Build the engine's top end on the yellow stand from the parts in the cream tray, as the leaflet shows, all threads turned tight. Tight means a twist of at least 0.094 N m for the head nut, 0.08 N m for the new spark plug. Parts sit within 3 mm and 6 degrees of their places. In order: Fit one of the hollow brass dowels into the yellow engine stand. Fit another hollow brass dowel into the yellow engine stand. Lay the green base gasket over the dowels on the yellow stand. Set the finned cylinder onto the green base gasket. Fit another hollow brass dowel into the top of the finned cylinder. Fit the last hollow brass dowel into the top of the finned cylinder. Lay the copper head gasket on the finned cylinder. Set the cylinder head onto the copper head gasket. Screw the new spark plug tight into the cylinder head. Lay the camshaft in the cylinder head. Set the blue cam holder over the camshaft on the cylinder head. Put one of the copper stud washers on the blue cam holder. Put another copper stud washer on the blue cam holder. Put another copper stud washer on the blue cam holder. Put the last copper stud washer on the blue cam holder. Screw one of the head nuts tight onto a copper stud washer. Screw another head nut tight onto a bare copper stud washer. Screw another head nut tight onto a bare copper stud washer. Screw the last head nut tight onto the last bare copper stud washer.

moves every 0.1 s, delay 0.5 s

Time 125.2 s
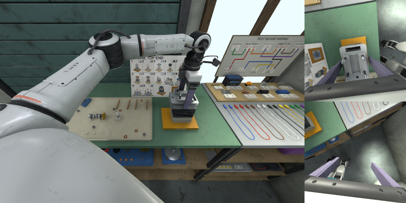C542 R610556259500600500583500444128e611495184 L540589352500600500501500400104e467524335 E534542

L500459500
L499456500
L495460500500499500460
L485475499500493500460
L475492500500487500460
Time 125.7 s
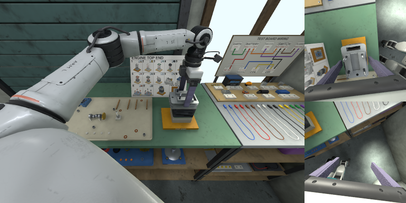C542 R610556259500600500583500444128e611495184 L540584352500600500501500400104e467522334 E534542

L467507501500483500500
L463515500500482501500
L462518499499482501460e460505505
L462517499499481500464
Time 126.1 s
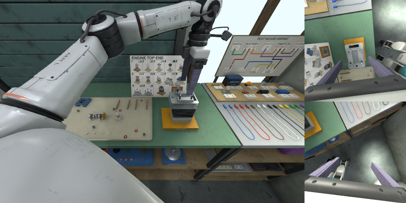C542 R610556259500600500583500444128e611495184 L539566352500600500501500400104e469514331 E534542

L462517500500481500500
L462518500500482500500
L462518500499482500500
L462517500499481500500
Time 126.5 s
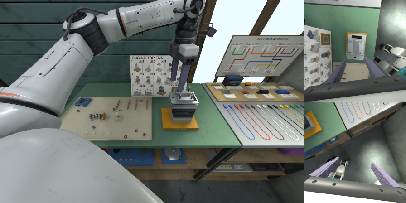C542 R610556259500600500583500444128e611495184 L526567352500600501524501403065e454514334 E534542

L462517500499481501500
L462518499500482501500
L462518499500482500500
L462517500500481500500
